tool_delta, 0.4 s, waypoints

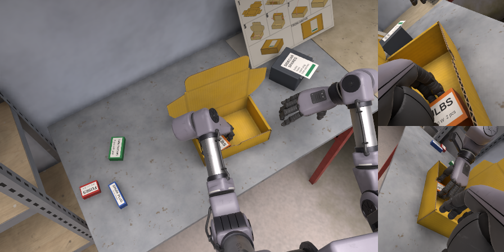R 285 910 536, -11 98 16, -99 -9 -10, 96, tips 15 -13 123, 26 106 124, 5 106 125, -16 106 122, -39 99 105. L 26 1006 512, 0 100 1, -84 1 -54, 46, tips 15 -15 124, 23 -76 126, 5 -76 125, -13 -76 122, -33 -71 109. Base. Camera 1028, -7 86 50, 100 8 0

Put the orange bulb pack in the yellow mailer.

R500500500t500500500i500500500m500500500r500500500l499503498 L500500484500500500503t500501500i500499500m500499500r500499500l500499500 B500500500
